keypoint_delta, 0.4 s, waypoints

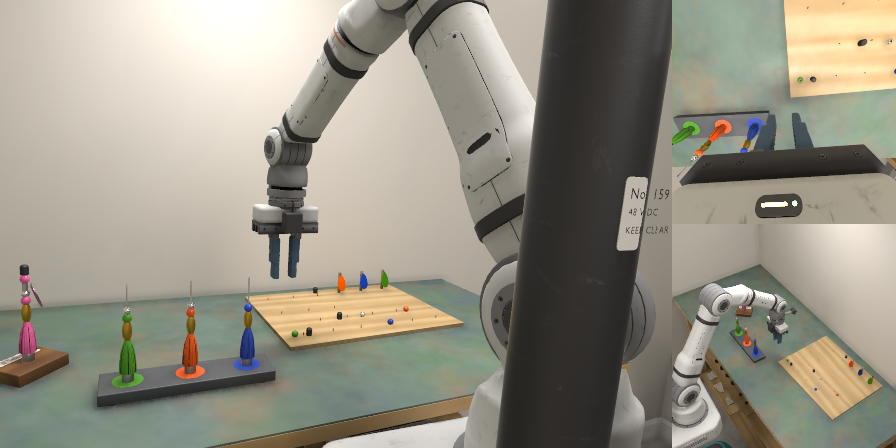R -84 222 841, 0 100 0, 90 0 43, 22. Base. Camera 376, 1 15 99, 100 -6 0

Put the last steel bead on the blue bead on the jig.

R592546604500500501500500501 B500500500
